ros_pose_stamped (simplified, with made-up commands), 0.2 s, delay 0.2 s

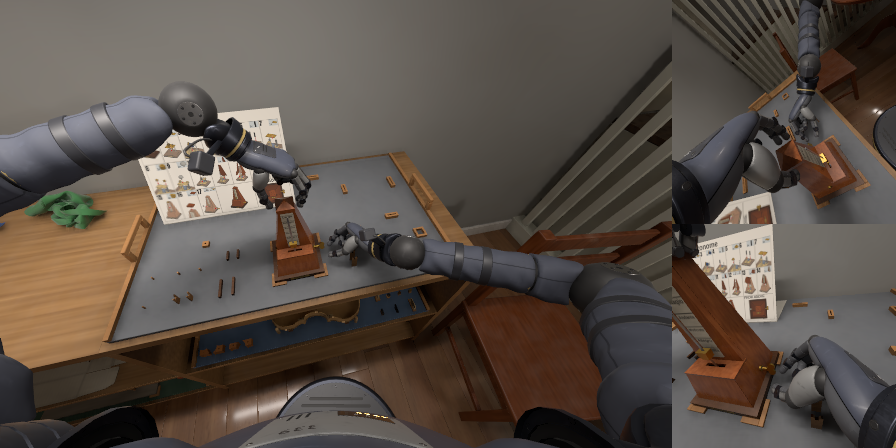R 490 12 875, -5 72 -69, 99 12 5, 9, tips 15 30 125, 15 64 126, 6 43 74, -10 40 66, -22 39 59. L 483 110 1060, 0 0 -100, -22 98 0, 48, tips 15 -15 125, 24 -78 126, 6 -78 125, -10 -40 66, -22 -39 60. Base. Head 0 50. Camera 127 0 1410, 64 0 -77, 0 -100 0
right_pose: {position: {x: 0.4898, y: 0.0121, z: 0.8750}, orientation: {x: -0.603, y: -0.695, z: -0.277, w: 0.277}}
right_gripper: {position: 0.0087}
right_thumb: {thumb_x: 0.0150, thumb_y: 0.0298, thumb_z: 0.1248}
right_index: {index_x: 0.0154, index_y: 0.0638, index_z: 0.1259}
right_middle: {middle_x: 0.0063, middle_y: 0.0432, middle_z: 0.0739}
right_ring: {ring_x: -0.0101, ring_y: 0.0403, ring_z: 0.0660}
right_little: {little_x: -0.0217, little_y: 0.0387, little_z: 0.0592}
left_pose: {position: {x: 0.4827, y: 0.1104, z: 1.0599}, orientation: {x: 0.112, y: -0.994, z: -0.001, w: 0.000}}
left_gripper: {position: 0.0481}
left_thumb: {thumb_x: 0.0149, thumb_y: -0.0150, thumb_z: 0.1246}
left_index: {index_x: 0.0238, index_y: -0.0782, index_z: 0.1257}
left_middle: {middle_x: 0.0061, middle_y: -0.0780, middle_z: 0.1253}
left_ring: {ring_x: -0.0102, ring_y: -0.0402, ring_z: 0.0663}
left_little: {little_x: -0.0217, little_y: -0.0387, little_z: 0.0599}
base: {forward: 0.0000, left: 0.0000, turn_left: 0.000}
head: {pan: 0.002, tilt: 0.873}

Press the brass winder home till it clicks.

right_pose: {position: {x: 0.4879, y: 0.0170, z: 0.8758}, orientation: {x: -0.603, y: -0.695, z: -0.277, w: 0.276}}
right_gripper: {position: 0.0084}
right_thumb: {thumb_x: 0.0156, thumb_y: 0.0293, thumb_z: 0.1246}
right_index: {index_x: 0.0153, index_y: 0.0633, index_z: 0.1259}
right_middle: {middle_x: 0.0062, middle_y: 0.0433, middle_z: 0.0733}
right_ring: {ring_x: -0.0104, ring_y: 0.0404, ring_z: 0.0655}
right_little: {little_x: -0.0213, little_y: 0.0389, little_z: 0.0587}
left_pose: {position: {x: 0.4828, y: 0.1102, z: 1.0599}, orientation: {x: 0.112, y: -0.994, z: -0.001, w: 0.000}}
left_gripper: {position: 0.0486}
left_thumb: {thumb_x: 0.0152, thumb_y: -0.0143, thumb_z: 0.1246}
left_index: {index_x: 0.0238, index_y: -0.0787, index_z: 0.1257}
left_middle: {middle_x: 0.0061, middle_y: -0.0781, middle_z: 0.1252}
left_ring: {ring_x: -0.0102, ring_y: -0.0402, ring_z: 0.0656}
left_little: {little_x: -0.0215, little_y: -0.0387, little_z: 0.0600}
head: {pan: 0.004, tilt: 0.872}
